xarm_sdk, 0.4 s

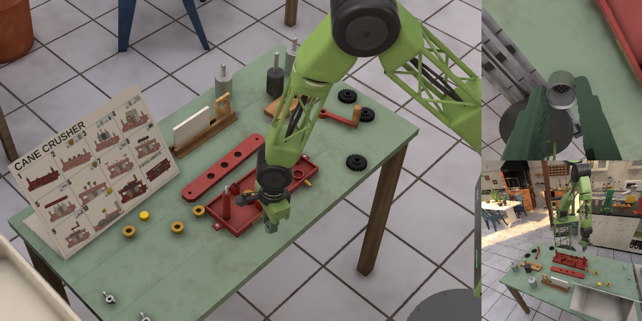R 700 122 72, 1 0 -100, 62 -79 0, 25. Base. Camera 538 1164 1499, 15 -65 -74, -97 -23 1
arm.set_servo_cartesian([700.5, 122.4, 71.9, 179.9, -0.4, 38.1])
arm.set_gripper_position(202)
base.move(0.0, 0.0, 0.0)

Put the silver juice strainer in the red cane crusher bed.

arm.set_servo_cartesian([700.6, 122.4, 82.9, 180.1, 0.0, 38.1])
arm.set_gripper_position(114)
base.move(0.1, 0.1, 0.0)
